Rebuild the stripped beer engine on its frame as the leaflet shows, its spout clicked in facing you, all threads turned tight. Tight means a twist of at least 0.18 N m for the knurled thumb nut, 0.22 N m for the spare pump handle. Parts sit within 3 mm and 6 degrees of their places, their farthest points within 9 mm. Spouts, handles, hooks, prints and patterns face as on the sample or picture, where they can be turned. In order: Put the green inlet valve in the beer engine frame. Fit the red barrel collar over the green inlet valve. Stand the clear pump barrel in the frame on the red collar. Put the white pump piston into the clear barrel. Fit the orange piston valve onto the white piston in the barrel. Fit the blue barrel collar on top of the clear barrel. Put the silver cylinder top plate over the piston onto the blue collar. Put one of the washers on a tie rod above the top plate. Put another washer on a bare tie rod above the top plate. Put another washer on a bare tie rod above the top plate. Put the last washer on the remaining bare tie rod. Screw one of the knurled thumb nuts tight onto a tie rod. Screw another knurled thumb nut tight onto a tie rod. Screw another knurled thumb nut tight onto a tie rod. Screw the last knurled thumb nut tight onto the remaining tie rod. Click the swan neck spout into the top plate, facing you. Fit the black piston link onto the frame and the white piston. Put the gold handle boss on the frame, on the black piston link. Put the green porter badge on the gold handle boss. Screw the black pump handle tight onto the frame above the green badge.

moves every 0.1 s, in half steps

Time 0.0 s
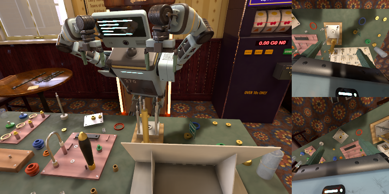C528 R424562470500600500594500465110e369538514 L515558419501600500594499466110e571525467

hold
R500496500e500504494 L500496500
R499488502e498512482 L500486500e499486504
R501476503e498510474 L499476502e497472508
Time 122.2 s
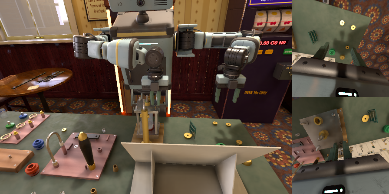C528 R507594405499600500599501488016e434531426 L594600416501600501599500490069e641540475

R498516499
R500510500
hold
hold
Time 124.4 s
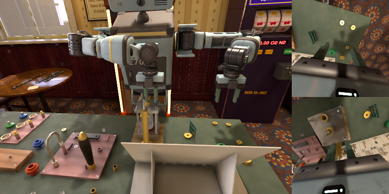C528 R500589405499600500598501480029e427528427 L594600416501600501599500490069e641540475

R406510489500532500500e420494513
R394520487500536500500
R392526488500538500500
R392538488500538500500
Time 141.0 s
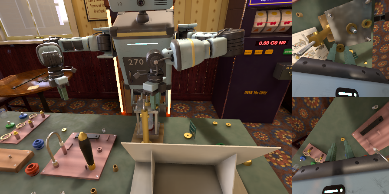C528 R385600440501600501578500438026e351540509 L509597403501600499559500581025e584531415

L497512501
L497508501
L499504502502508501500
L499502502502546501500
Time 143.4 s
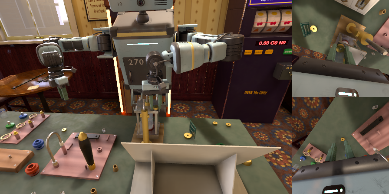C528 R385600440501600501578500438026e351540509 L509598403502600499400502504025e583536415

L497500503500610500500
L499500504500610500500
L499500504500608500500e500500500
L499500504500608500500
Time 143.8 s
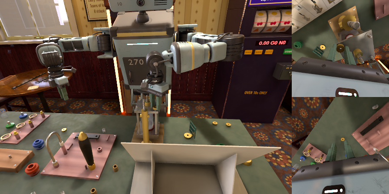C528 R385600440501600501578500438026e351540509 L509598403501600499435502576025e584536415

L499500504500602500500
L499500504500564500500
L499500504500524500500
hold
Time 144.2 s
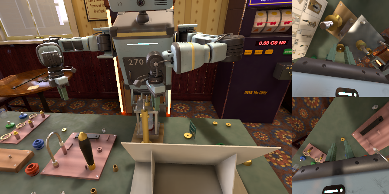C528 R385600440501600501578500438026e351540509 L509598403501600499469501595025e584536415

hold
L499500504500500500510
L499500504500500500509
hold
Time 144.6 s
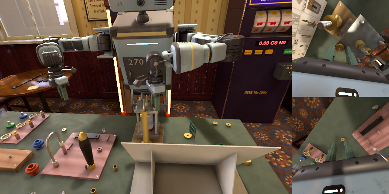C528 R385600440501600501578500438026e351540510 L509598404501600499470501595034e584537415

L501500498500498500500
L501500498500492500500
L500500500500454500500e498492499
L500500500500414500500
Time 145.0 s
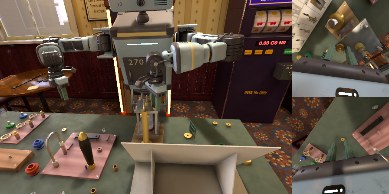C528 R385600440501600501578500438026e351540509 L509598403501600499447501585034e584536415

L500500500500398500500
L500500500500396500500e500496500
L500500500500394500500
L500500500500394500500
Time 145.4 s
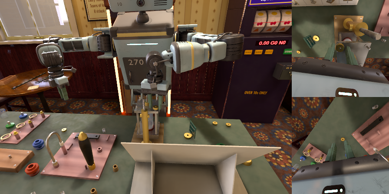C528 R385600440501600501578500438026e351540509 L509598404502600499402502522034e584535415

L500500500500394500500e500498500
L501500498500394500500
L500500500500394500500e500494500
L500502500502394501500
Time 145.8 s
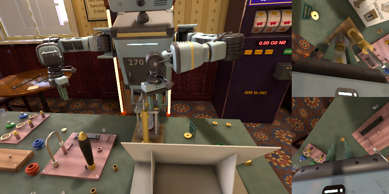C528 R385600440501600501578500438026e351540509 L509598403502600500416501445034e584535415

L500500500502394501500
L500500500500394500500e502496501
L500500500500394500500
L499500502500394500500
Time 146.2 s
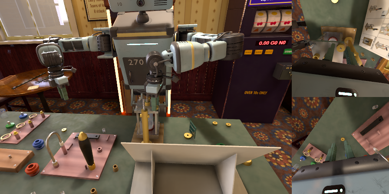C528 R385600440501600501578500438026e351540510 L509598403501600500482500402034e584535415

L500500500500392500500e500496500
L500500500500394500500
L500500500502394501500e502494501
L500500500502394501500
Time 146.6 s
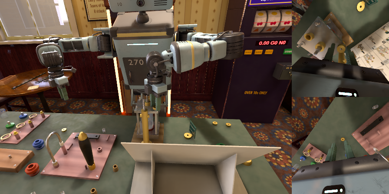C528 R385600440501600501578500438026e351540509 L509598403501600500559500419034e584534415

L500498500500394500500
L500500500500394500500e497494501
L500500500500394500500
L500500500500394500500
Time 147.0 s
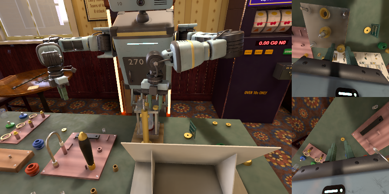C528 R385600440501600501578500438026e351540510 L509598403501600500599499486034e583533415

L500502500500394500500e498496499
L500500500500394500500
L500500500500394500500
L500500500500402500500e500496500
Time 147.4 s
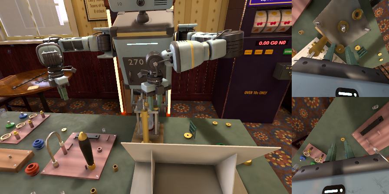C528 R385600440501600501578500438026e351540509 L509598403501600500579499561034e583533415

L501500498500438500500
L503500499
L503500499
hold
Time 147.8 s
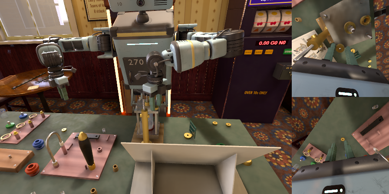C528 R385600440501600501578500438026e351540509 L509598403501600500567499574034e583532415

hold
L500500500500500500466
hold
hold
hold
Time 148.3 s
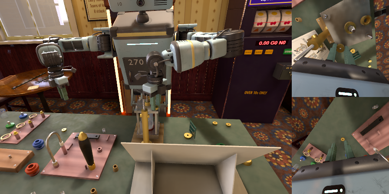C528 R385600440501600501578500438026e351540510 L509598403501600500567499574024e583532415

L499500502500508500500
L499500502500544500500
L499500502500584500500
L502500501500602500500e502500501
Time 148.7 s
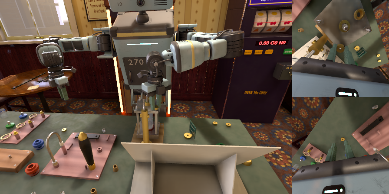C528 R385600440501600501578500438026e351540509 L509598403501600500587499549023e584533415

L502500501500606500500
L500500500500606500500
L500500500500606500500e500502500
L500500500500606500500
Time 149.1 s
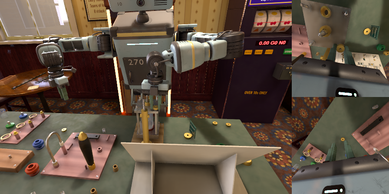C528 R385600440501600501578500438026e351540510 L509598403501600500598499481023e584533415

L500500500500606500500
L500500500500606500500e500502500
L500500500500606500500
L499500502500606500500
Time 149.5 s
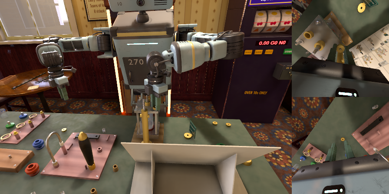C528 R385600440501600501578500438026e351540509 L509598403501600500546500411023e584534415

L499500502500608500500e500500500
L499500502500608500500
L499500502500606500500
L499500502500606500500e498500499
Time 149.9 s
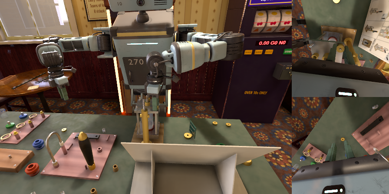C528 R385600440501600501578500438026e351540509 L509598403502600500467501406023e584535415

L499500502500606500500
L499498502500606500500
L499498502500606500500
L499498502500606500500e500498500
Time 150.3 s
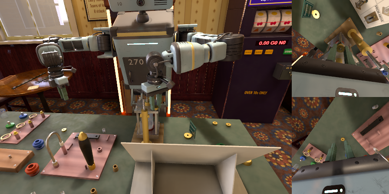C528 R385600440501600501578500438026e351540509 L509598403502600500409502458023e584536415

L499498502499606502500
L499498502499606502500
L501498503500608500500e502498501
L501498503500608500500
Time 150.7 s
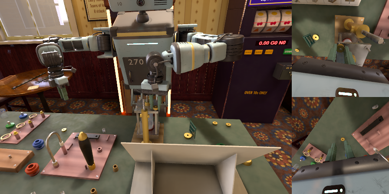C528 R385600440501600501578500438026e351540510 L509598403502600500407502537023e584536415

L499498502500606500500
L499498502500606500500e500500500
L501498503499600502500
L502498501499562502500
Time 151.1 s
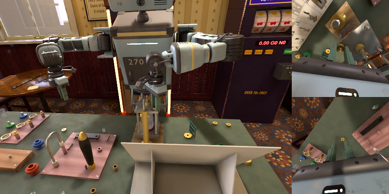C528 R385600440501600501578500438026e351540509 L509598403501600500460501592023e584536415

hold
L502498501500502500500
hold
L502498501500500500511
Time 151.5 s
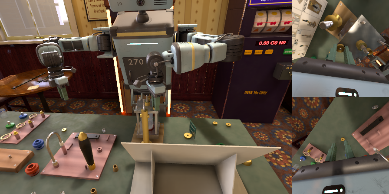C528 R385600440501600501578500438026e351540509 L509598403501600500469501595023e584536415

hold
hold
hold
L498500499500492500500
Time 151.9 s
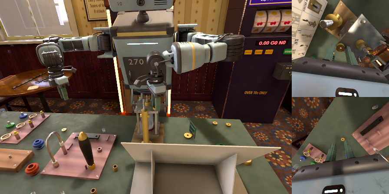C528 R385600440501600501578500438026e351540509 L510598403501600500469501595034e584536415

L498500499500456500500
L500500500500418500500e498494499
L500500500500400500500
L499500502500396500500
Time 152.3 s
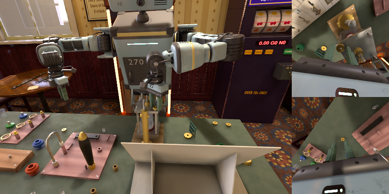C528 R385600440501600501578500438026e351540509 L509598403501600499426501567034e584536415

L500500500500396500500e498496499
L500500500500398500500
L500500500500396500500
L500500500500396500500e500496500
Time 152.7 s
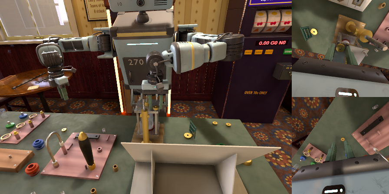C528 R385600440501600501578500438026e351540509 L509598403502600500400502495034e584536415

L500500500500396500500
L500500500500398500500
L500500500502398501500e500496500
L500500500502396501500
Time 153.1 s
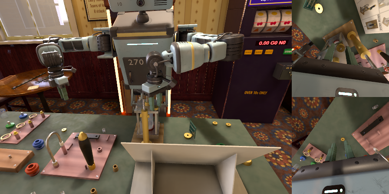C528 R385600440501600501578500438026e351540509 L509598403502600500433501426034e584535415

L502500501500396500500
L502500501500396500500e502496501
L500500500500396500500
L498500499500396500500
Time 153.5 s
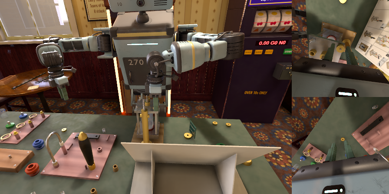C528 R385600440501600501578500438026e351540509 L509598403501600500505500400034e584534415

L498500499500396500500e500496500
L500500500502398501500
L500500500502398501500
L500500500500396500500e502494501
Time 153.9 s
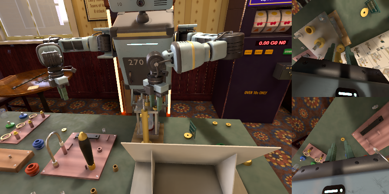C528 R385600440501600501578500438026e351540510 L509598403501600501574500432034e584534415

L500500500500396500500
L500500500500396500500
L500500500500396500500e497492501
L500500500500404500500
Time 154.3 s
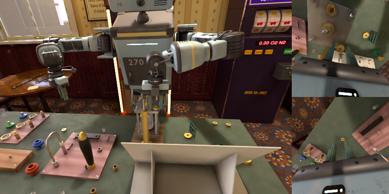C528 R385600440501600501578500438026e351540510 L509598403501600500600499505034e584533415

L500500500500440500500
hold
L500498500
L500498500500500500500
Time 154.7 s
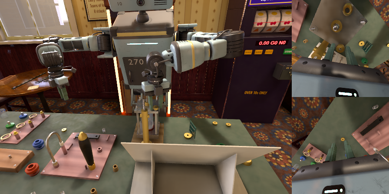C528 R385600440501600501578500438026e351540509 L509598403501600500595499531034e584533415

L500500500500500500466
L500500500
hold
hold
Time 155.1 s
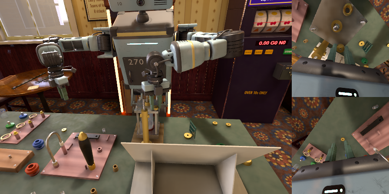C528 R385600440501600501578500438026e351540509 L509598403501600500595499531023e584533415

L500500500500524500500
L500500500500566500500
L500500500500594500500e500500500
L500500500500602500500
